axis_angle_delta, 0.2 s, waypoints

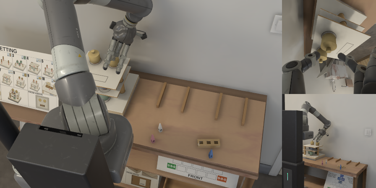R 603 135 279, -13 50 -86, -97 -26 0, 51, tips 0 -38 176, 30 121 160, 0 36 178, -30 123 158. Camera -404 -336 1302, 60 21 -77, 25 -97 -7

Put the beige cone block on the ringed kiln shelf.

position: -0.8 -1.6 2.8; rotation: -0.35 -0.02 0.94 3.2; gripper: 9.9; thumb: 0.0 -2.8 0.0; index: 0.0 0.4 -0.3; middle: 0.0 2.8 0.0; ring: 0.0 0.1 -0.1
